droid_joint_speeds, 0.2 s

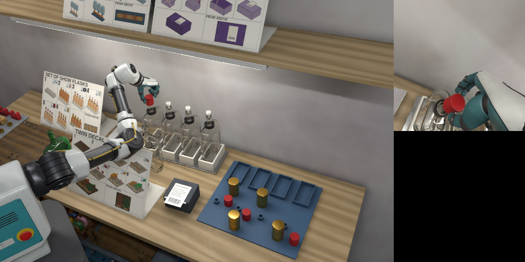R joints 36 57 76 19 -94 49, 435 -692 308, -1 -1 -100, 34 -94 0, 43, tips 15 18 124, 23 76 125, 6 76 126, -10 40 66, -21 39 59. Torso joints 381. Base. Camera -962 -173 1328, 67 -36 -65, -53 -85 -8

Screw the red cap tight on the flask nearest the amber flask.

[-0.94, 0.98, 0.29, 1.86, 1.17, -0.98, 0.55, 0.000, 0.000, 0.000, 0.000, 0.000, 0.000, 0.000, 0.000, 0.000, 0.000, 0.000, 0.000, 0.000, 0.000, 0.000, 0.000, 0.000, 0.000, 0.00]
